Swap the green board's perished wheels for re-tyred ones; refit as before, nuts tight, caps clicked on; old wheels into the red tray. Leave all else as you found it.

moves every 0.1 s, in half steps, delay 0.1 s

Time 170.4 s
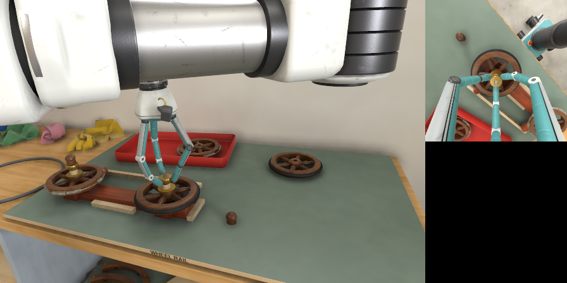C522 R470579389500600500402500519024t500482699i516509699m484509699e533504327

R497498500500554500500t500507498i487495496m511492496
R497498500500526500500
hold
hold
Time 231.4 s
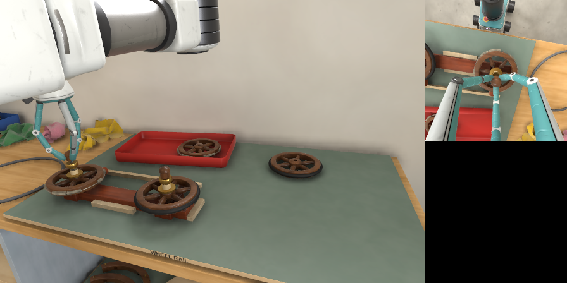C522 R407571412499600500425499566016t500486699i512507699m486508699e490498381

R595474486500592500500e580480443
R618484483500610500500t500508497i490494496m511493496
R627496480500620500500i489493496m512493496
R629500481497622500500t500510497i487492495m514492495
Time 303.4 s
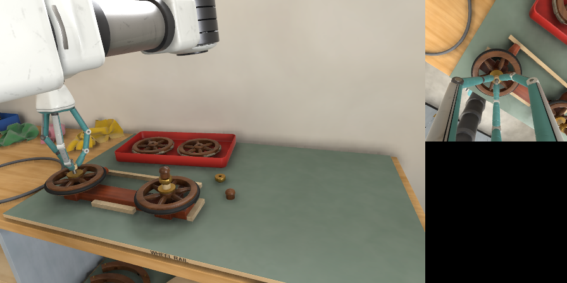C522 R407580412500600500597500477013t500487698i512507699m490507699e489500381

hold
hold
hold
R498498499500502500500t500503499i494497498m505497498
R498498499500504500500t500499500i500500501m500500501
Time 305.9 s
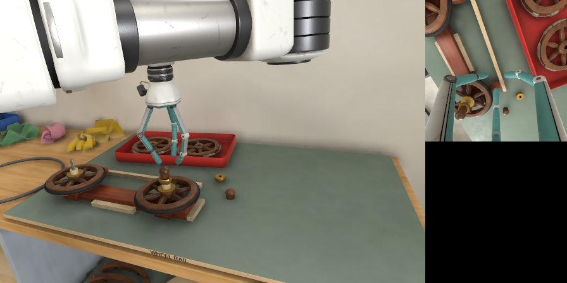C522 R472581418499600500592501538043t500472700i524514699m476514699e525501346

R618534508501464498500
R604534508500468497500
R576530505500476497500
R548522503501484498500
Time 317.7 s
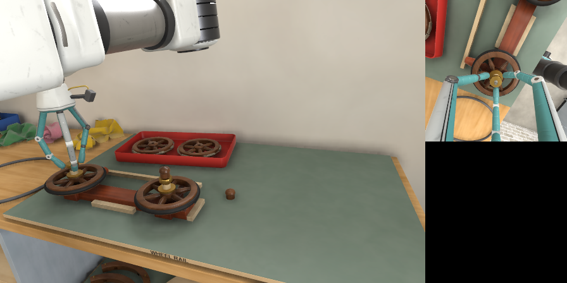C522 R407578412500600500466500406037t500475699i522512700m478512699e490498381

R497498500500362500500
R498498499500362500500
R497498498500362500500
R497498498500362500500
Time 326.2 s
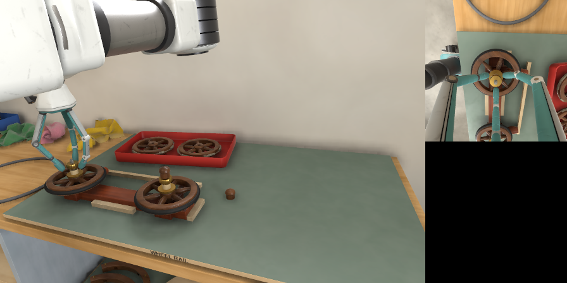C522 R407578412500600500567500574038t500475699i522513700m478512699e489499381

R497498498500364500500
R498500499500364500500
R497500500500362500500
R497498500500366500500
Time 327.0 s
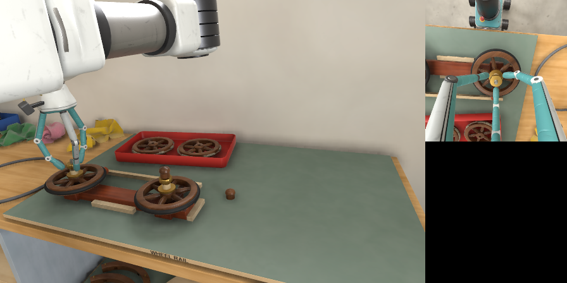C522 R407578412499600500427500568038t500475699i522513700m478512699e490501381

hold
hold
R498498499500504500500t500502500i497498499m502499500
R498498499500510500500t500508500i495497499m504498500
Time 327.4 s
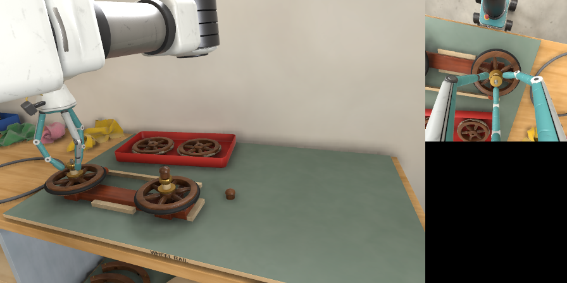C522 R407578412500600500423500564038t500475699i522513700m478512699e490500381

R498498499500518500500t500509500
R496500499500530500500t500504500i496498500m504498500
R496500499500550500500t500499500i501500500m504498500e500494500
R496500499500574500500m504498500
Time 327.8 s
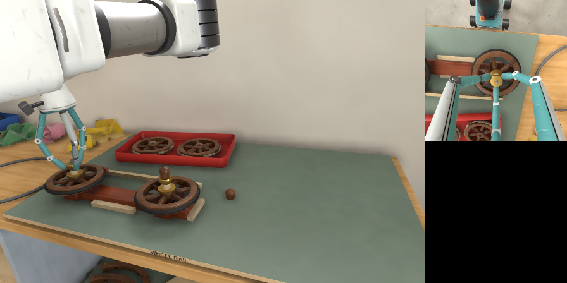C522 R407578412500600500433500574028t500480700i518510700m482510699e490500381

R497498500500600500500t500505499i496498499m503498499
R498498499500618500500t500511497i489494497m507495497
R498498499500630500500t500516495i483491494m513491494
R497498498500634500500t500512496i489494496m509493496
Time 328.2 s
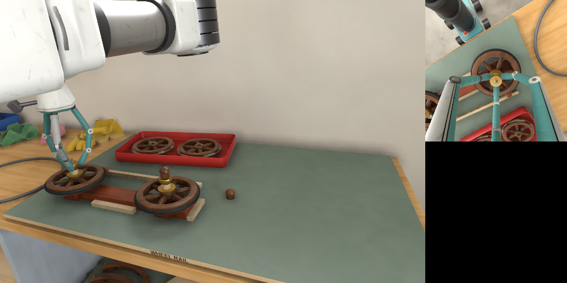C522 R407579412500600500490500600025t500481699i517509699m485510699e489500381

R496498499500634500500t500511497m508492497
R497498500500634500500t500511497i489493496m510492496
R497498500500634500500t500512497i488492496m511491496
R497498500500636500500t500513496i487491495m513490495e504494498
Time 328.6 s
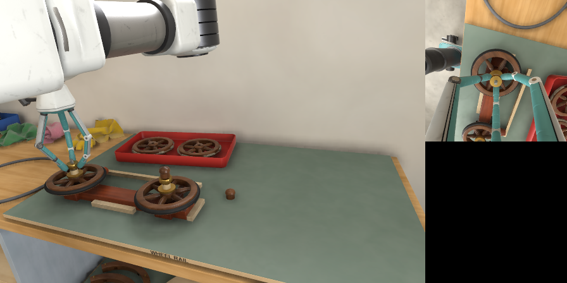C522 R407579412500600500568500573024t500481699i516509699m484509699e489500381

R497498500500636500500t500514496i486490495m514490495
R497498500500634500500t500515495m515489494
R497498500501634498500
R497498500501634498500
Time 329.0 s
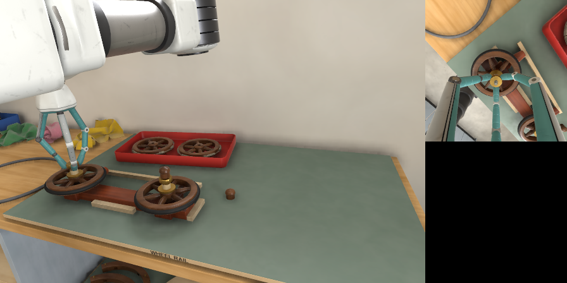C522 R407579412500600500600500496024t500482699i516509699m484509699e489499381

R497498500501636498500t500514496i486489495
R497498500500636500500
R497498500500634500500
R498498499500634500500
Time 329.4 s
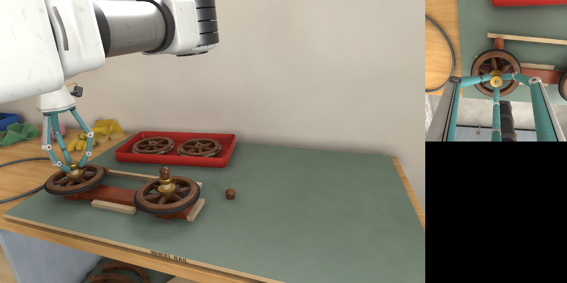C522 R407579412500600500562500422024t500482699i516509699m485510699e489500381

R498498499500634500500i485488494m514487494e501494498
R498498499500636500500
R498498499500636500500
R497498500500636500500
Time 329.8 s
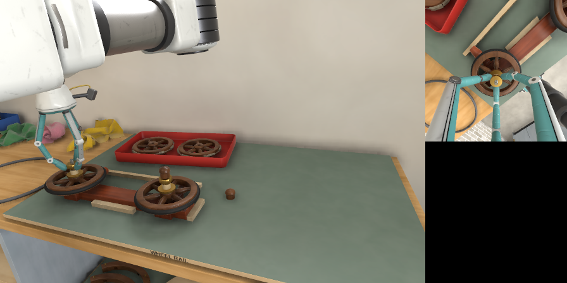C522 R407579412500600500482500402024t500482699i516509699m485509699e489499381

R497498500500634500500
R497498500500634500500
R498498499500634500500
R498498499500632500500e504494498
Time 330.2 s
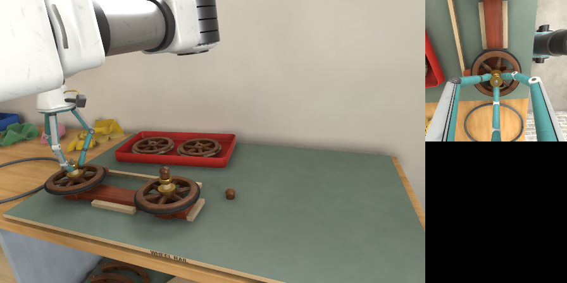C522 R407579412500600500414500449024t500482699i517509699m485509699e489499381

R498498499498614499500
R498498499498590499500
R498498499500556500500t500513496m512487494
hold
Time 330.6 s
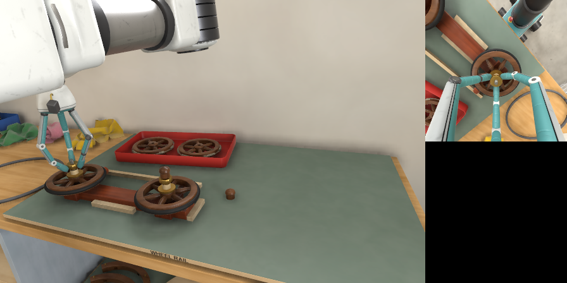C522 R407579412500600500401500514024t500482699i517509699m485509699e489498381

hold
hold
hold
R498498499500494500500t500507498i492494497m506494497
R498498499500484500500t500501500i500500501m500500501
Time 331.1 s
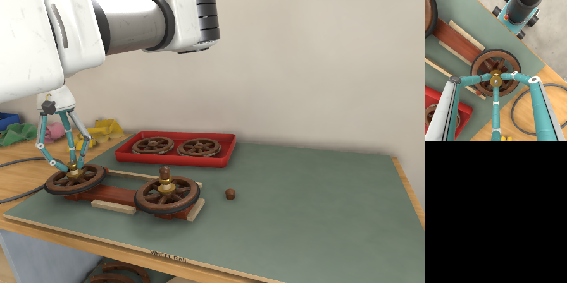C522 R407579412499600500402499520024t500482699i516509699m485509699e490498381

R498498499500460500500t500499500i501500500m499500500
R497498500501432498500t500498500i502500500m499501500
R497498500501402498500t500498499i502500499m499501499
R496498499500380500500t500497500i502500500m498502500
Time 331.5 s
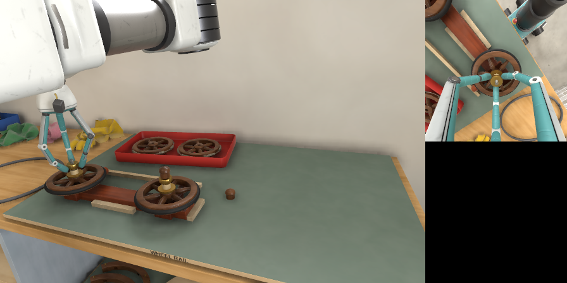C522 R407579412500600500401500490029t500479699i519511700m482510699e490498381

R497498498500368500500t500497500i503501500m497502500
R497498498500364500500
R498498499501362498500t500498500m498501500
R498498499501362498500i500501500
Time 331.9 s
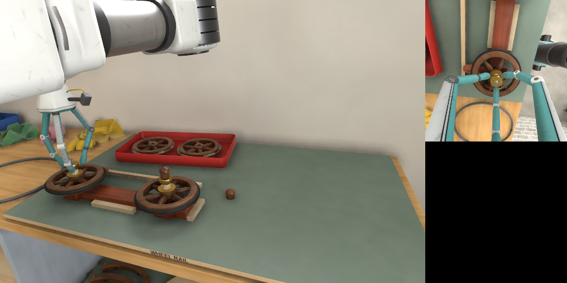C522 R407579412499600500440499420035t500476699i522512700m480512699e490499381

R498498499500362500500i500501500m499500500
R497498498500364500500e504496498
R497498498500364500500
R496498499501364498500m499501500
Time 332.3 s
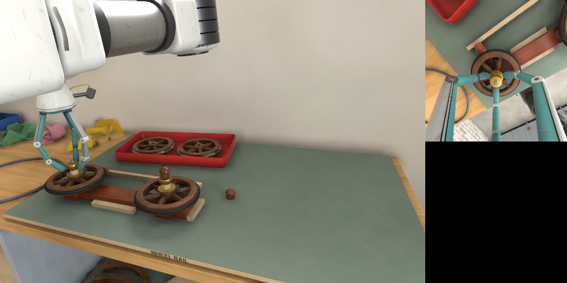C522 R407579412500600500523500403037t500475699i522513700m479512699e490499381

R496498499500362500500
R497498500500362500500
R498498499500364500500
R498498499500364500500
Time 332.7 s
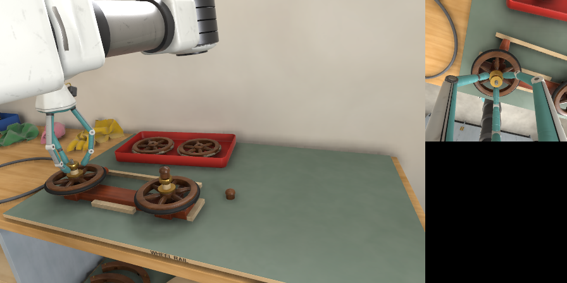C522 R407579412500600500594500465038t500475699i522513700m478513699e489499381

R498498499500364500500
R498500499500362500500
R498500499500362500500
R497498498500364500500
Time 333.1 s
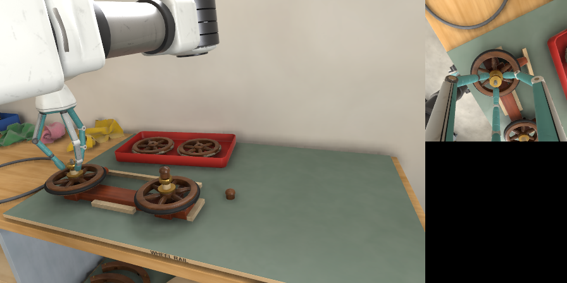C522 R407579412500600500592500539038t500475699i522513700m478513699e489500381

R497498498500364500500e504496498
R497498498500364500500
R498498499500362500500
R498498499500362500500
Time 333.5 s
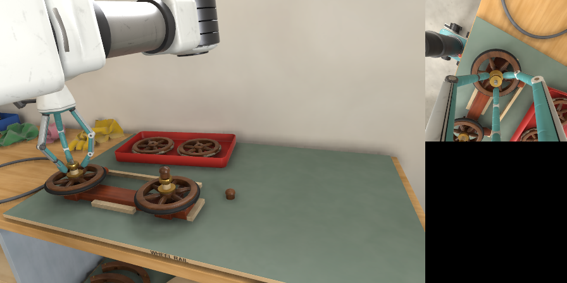C522 R407579412500600500530500595038t500475699i522513700m478513699e489500381

R497498500500362500500
R496498499500366500500
R496498499500384500500
R497498498500410500500
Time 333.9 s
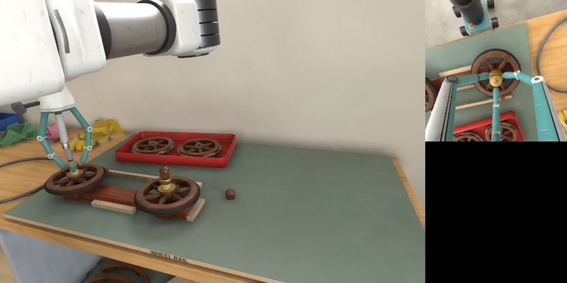C522 R407579412499600500447500585038t500475699i522513700m478513699e490500381

R498498499500446500500
hold
hold
hold
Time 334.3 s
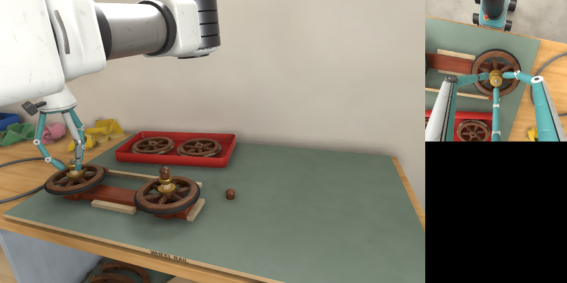C522 R407579412499600500423500564038t500475699i522513700m478513699e490501381

R497500498501500498500
hold
hold
R498498499500504500500t500502500i498499500m502499500
R498498499500508500500t500504500i496497500m506496500
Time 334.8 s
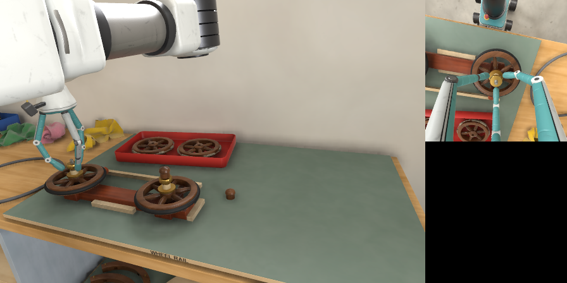C522 R407579412500600500423500564038t500475699i522513700m478513699e490500381

R498498499500518500500i496497500m508495500
R496498499500530500500t500504500i496498500m503498500
R496498499500550500500t500504500i495498500m503498500
R497498498500572500500t500499500i499500500m499500500e501494498
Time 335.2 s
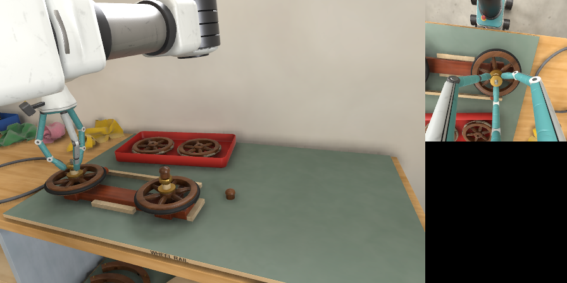C522 R407579412500600500430500572028t500479699i518510700m483510699e490501381

R498498499500598500500t500504499i493497498m507496498
R498498499500618500500t500509497i487493495m513492495
R498500499500630500500t500514496i482491493m518488493
R498500499500634500500t500513496
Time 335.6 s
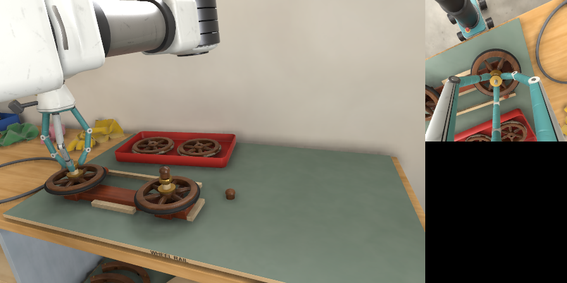C522 R407579412500600500479500598025t500480699i517509699m485510699e490500381

R497498498500636500500m515488494
R496498499500636500500i483493494
R496498499500634500500m515487494e500496500
R496498499500634500500
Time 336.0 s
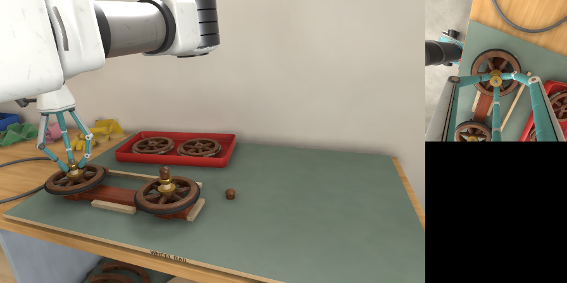C522 R407579412500600500560500580024t500481699i516508699m485510699e490500381

R496498499500634500500
R497498500500636500500
R497498500500636500500
R497498500500634500500
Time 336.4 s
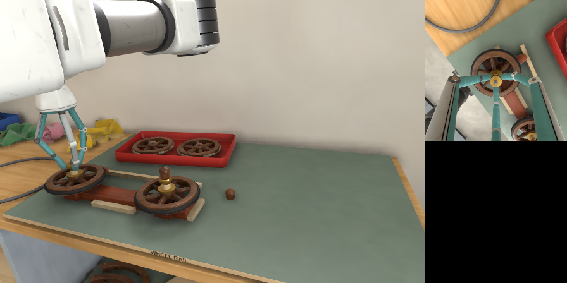C522 R407579412500600500600500507024t500481699i516509699m484509699e489500381

R497498500501634498500
R497498500501634498500e500496500
R497498500501636498500
R497498500500636500500
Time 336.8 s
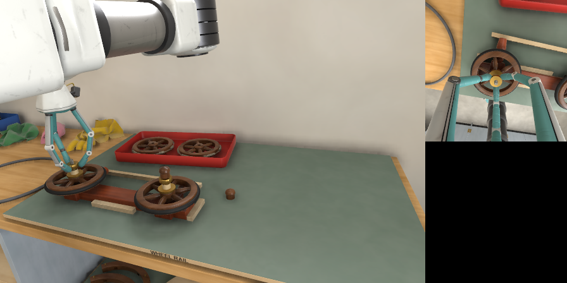C522 R407579412500600500571500430024t500481699i516509699m484510699e489500381

R497498500500636500500
R497498500500634500500
R497498500500634500500i485491494m516486493e504496498
R497498500500634500500
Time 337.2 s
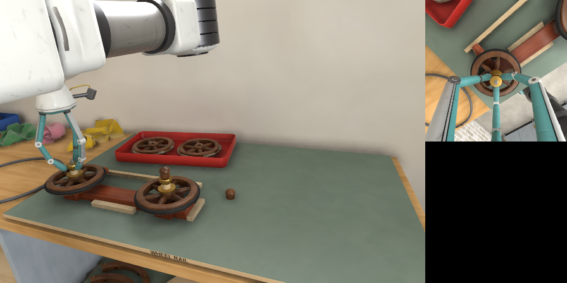C522 R407579412500600500493499400024t500481699i516509699m485509699e489500381

R499498502501636498500
R499498502501636498500
R497498500500634500500
R500498500500630500500
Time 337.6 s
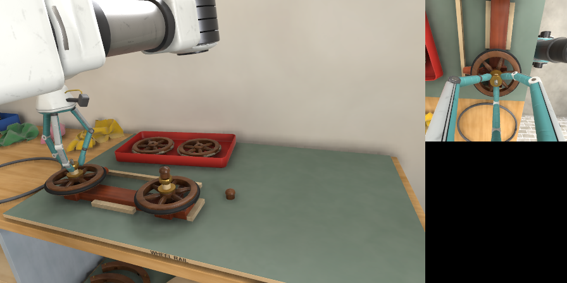C522 R407579412500600500420500440024t500481699i516509699m485509699e489499381

R500498500500614500500
R498498499500592500500
R498498499500556500500
hold
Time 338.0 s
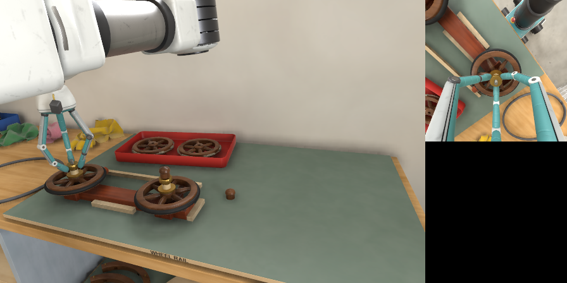C522 R407579412500600500400500509024t500481699i516509699m485509699e490499381

hold
hold
R498498499500494500500t500509497i488494496m511489495
R498498499500484500500t500503499i496498499m504496499
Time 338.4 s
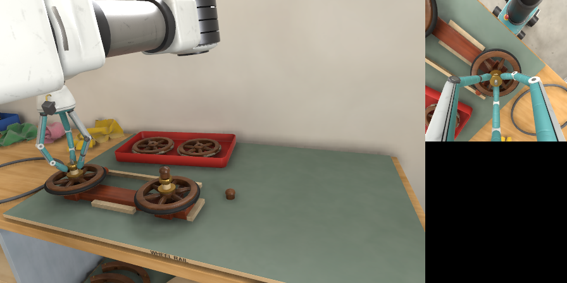C522 R407579412499600500402499520024t500481699i516509699m485509699e490499381

R498498499500460500500t500499500i501500500m499500500
R498498499500432500500t500499500i501500500m499501500e497494500
R498500499501404498500t500498500i502500500m499501500
R497498500501386498500t500498500i502500500m499501500
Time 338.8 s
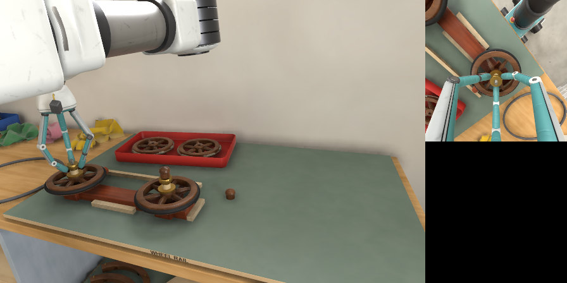C522 R407579412499600500400499497028t500479699i518510699m483510700e490499381

R497500498501376498500t500497500i503501500m498502500
R498498499500372500500t500499500
R497498498500370500500t500499500m497502500
R497498500500370500500i501501500
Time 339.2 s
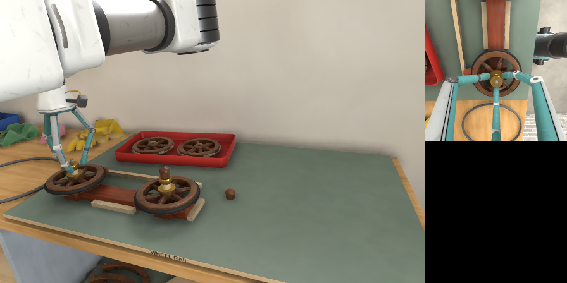C522 R407579412500600500429500429033t500477699i521511699m481512700e490499381

R496498499501370498500t500498501
R496498499501370498500m499500500
R497498498500370500500i500501500
R498498499500370500500
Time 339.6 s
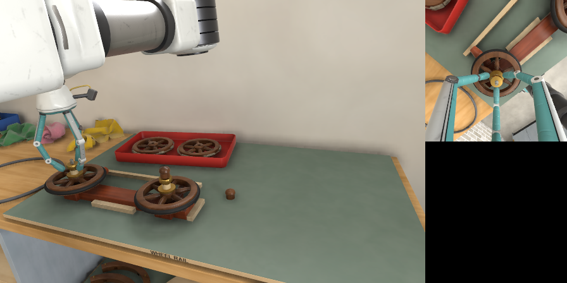C522 R407579412500600500504500400037t500475700i522512700m479513700e489499381

R498498499500372500500
R498498499500372500500
R497500498500370500500
R497500498500370500500
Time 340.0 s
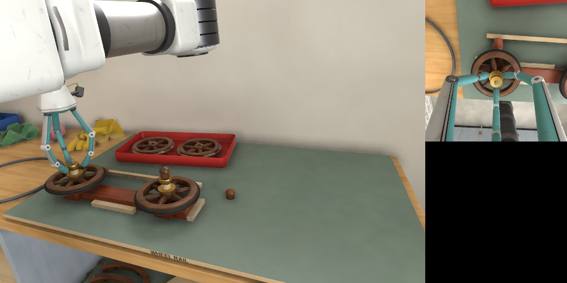C522 R407579412500600500576500435037t500475700i522513700m478513700e489500381

R498498499500370500500e504496498
R498498499500372500500
R498498499500372500500
R497498498500370500500
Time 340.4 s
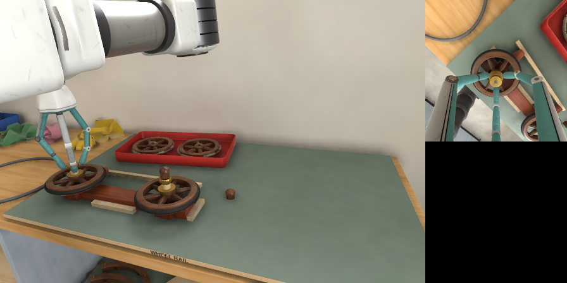C522 R407579412500600500599500511037t500475700i522513700m478513700e489500381

R497498498500370500500
R497498498500370500500
R498498499500370500500
R497498500500370500500
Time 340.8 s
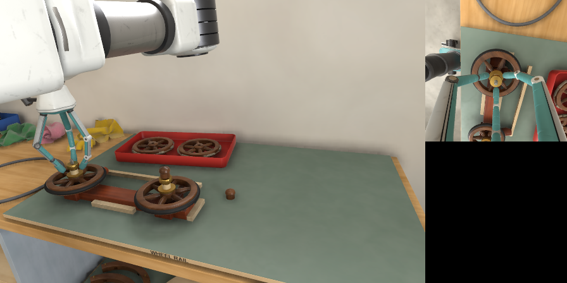C522 R407579412500600500559500581037t500475700i522513700m478513700e489500381

R497498500500372500500
R497500498500374500500
R497500498500390500500
R498498499500410500500e504496498
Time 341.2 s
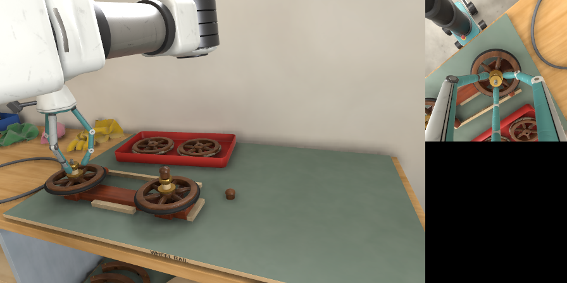C522 R407579412500600500482500598037t500475700i522513700m478513700e489501381

R497498500500446500500
R497498500500476500500
hold
hold
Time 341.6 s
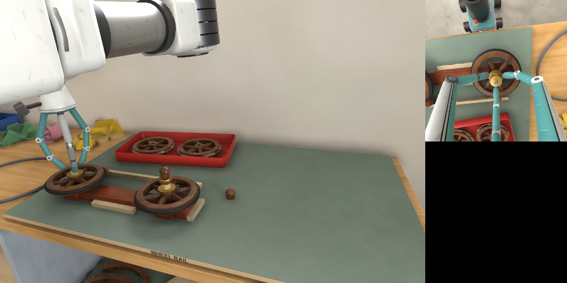C522 R407579412500600500444500583037t500475700i522513700m478513700e489500381

hold
R498498499500504500500t500505500i496497500m505497500
R498498499500508500500
R497498498500518500500t500506500i496497500
R497498498501530498500t500506500i495498500m504497500
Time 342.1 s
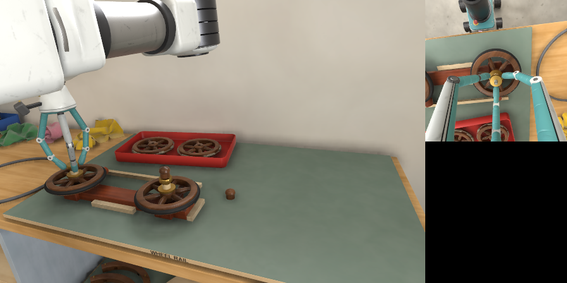C522 R407579412500600500446500584030t500478700i519511700m482511700e490500381

R497498498501550498500t500504498i495497498m505497498
R497498498500572500500t500511496i485492495m515491495
R497498500500598500500t500518493i476488490m523486490
R497498500500620500500t500520493i475488489m524484489
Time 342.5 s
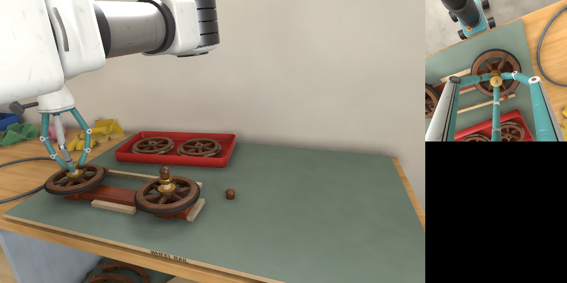C522 R407579412500600500472500596025t500481699i517509699m485510699e489500381

R496498499500632500500
R496498499500634500500i475489490
R497498500500636500500e504494498
R497498500500632500500
